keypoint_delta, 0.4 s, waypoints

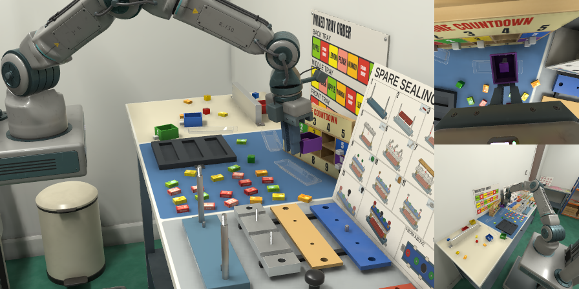R 156 470 1206, 11 99 6, 49 0 -87, 13. Base. Camera 558, -1 36 93, 100 3 0

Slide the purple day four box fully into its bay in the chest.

R518504505504501494497501504 B500500500
